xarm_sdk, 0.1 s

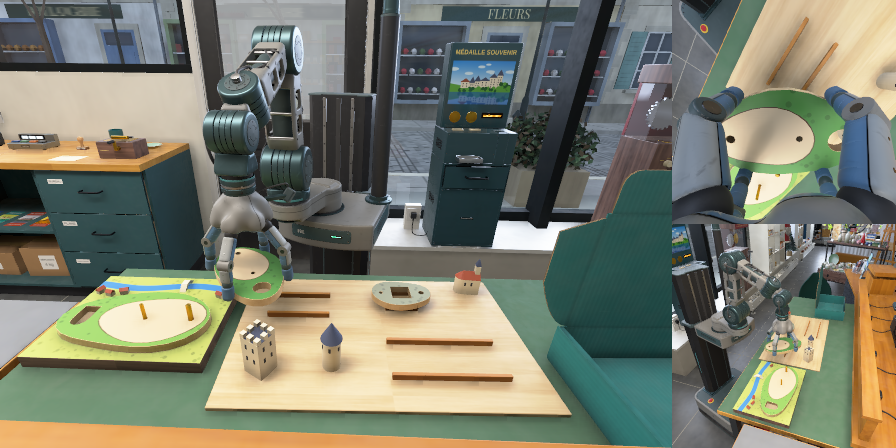R 497 17 124, -1 0 -100, 99 11 -1, 141, tips 0 -81 159, 81 0 159, 0 80 159, -81 0 159. Base. Camera 976 356 476, -86 -28 -42, -32 95 1
arm.set_servo_cartesian([497.2, 16.9, 123.5, -179.7, 0.0, 96.4])
arm.set_gripper_position(748)
arm.move_thumb(0.0, -80.5, 159.0)
arm.move_index(81.0, 0.0, 158.9)
arm.move_middle(0.0, 79.6, 159.3)
arm.move_ring(-80.7, 0.0, 159.1)
base.move(0.0, 0.0, 0.0)

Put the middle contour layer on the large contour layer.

arm.set_servo_cartesian([511.2, -4.2, 123.4, -180.2, 0.0, 76.9])
arm.set_gripper_position(671)
arm.move_thumb(0.0, -54.1, 161.7)
arm.move_index(37.0, 0.0, 159.6)
arm.move_middle(1.0, 35.6, 159.3)
arm.move_ring(-38.0, 0.0, 159.8)
